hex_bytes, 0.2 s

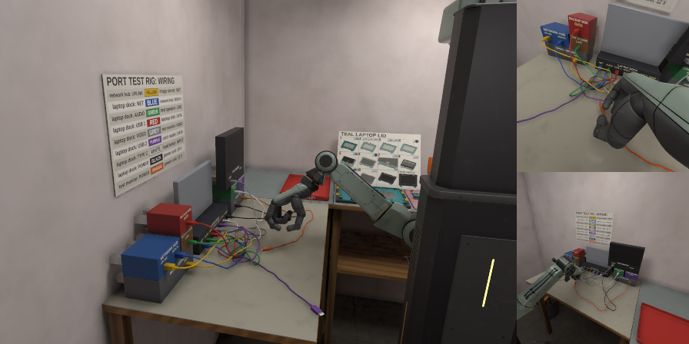R 86 473 984, -6 92 -39, -95 6 30, 6, tips 22 39 129, 24 74 130, 8 53 89, -13 49 79. Base. Camera 545, 0 27 96, 100 -1 0

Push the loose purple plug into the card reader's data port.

A0D6FC92D8C67F8629F2D800800800800800800800800800800800800800800800
